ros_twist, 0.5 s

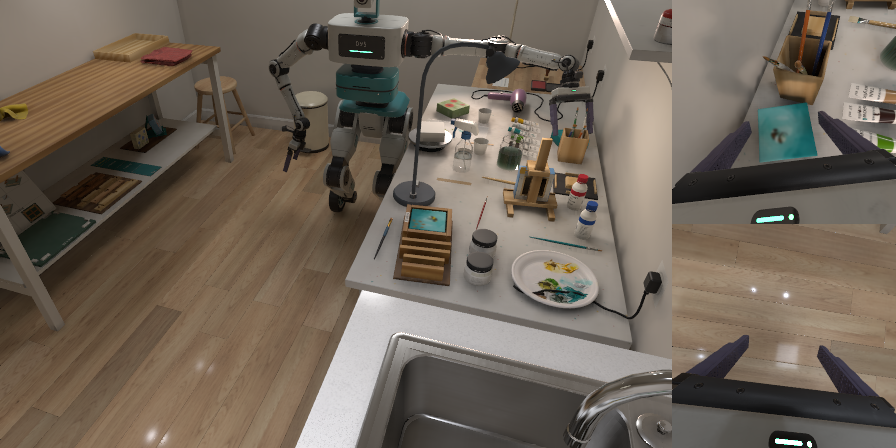R 49 -427 345, 0 -34 -94, -100 0 0, 128. L 254 880 805, 54 23 -81, 39 -92 0, 125. Base. Camera 2141 581 1651, -75 -27 -60, -32 95 -2

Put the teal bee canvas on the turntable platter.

right_twist: {linear: {x: 0.000, y: 0.000, z: 0.000}, angular: {x: 0.00, y: 0.00, z: 0.00}}
right_gripper: {position: 0.128}
left_twist: {linear: {x: 0.005, y: 0.001, z: -0.048}, angular: {x: 0.00, y: 0.00, z: 0.00}}
left_gripper: {position: 0.122}
cmd_vel: {linear: {x: 0.000, y: 0.000}, angular: {z: 0.000}}
